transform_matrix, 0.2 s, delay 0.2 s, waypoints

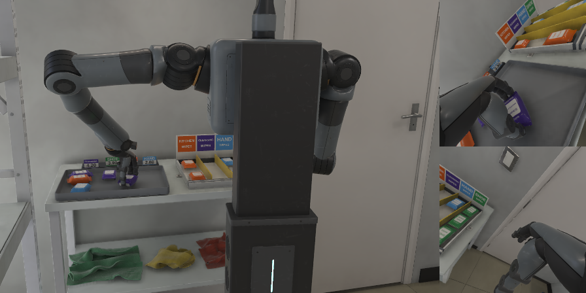R 424 -315 252, 0 0 -100, 100 0 0, 96, tips 17 -13 122, 29 106 123, 6 107 125, -18 107 121. L 386 409 36, 0 0 -100, -95 30 0, 60, tips 17 -9 124, 27 -85 125, 6 -85 125, -13 -41 62. Base. Camera -1057 233 511, 97 -10 -24, -10 -99 2
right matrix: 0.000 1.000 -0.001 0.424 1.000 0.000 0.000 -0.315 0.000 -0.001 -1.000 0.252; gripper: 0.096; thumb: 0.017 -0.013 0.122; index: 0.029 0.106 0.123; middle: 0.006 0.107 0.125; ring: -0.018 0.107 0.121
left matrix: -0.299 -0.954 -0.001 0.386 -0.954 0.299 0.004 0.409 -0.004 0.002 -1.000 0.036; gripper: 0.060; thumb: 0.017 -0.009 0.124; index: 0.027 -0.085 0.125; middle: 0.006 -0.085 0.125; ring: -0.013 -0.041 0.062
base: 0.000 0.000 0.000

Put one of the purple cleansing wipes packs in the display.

right matrix: 0.000 1.000 0.000 0.424 1.000 0.000 0.000 -0.315 0.000 0.000 -1.000 0.252
left matrix: -0.300 -0.954 -0.001 0.419 -0.954 0.300 0.005 0.362 -0.004 0.002 -1.000 0.082; gripper: 0.041; thumb: 0.018 -0.014 0.124; index: 0.027 -0.083 0.125; middle: 0.006 -0.081 0.124; ring: -0.013 -0.042 0.060
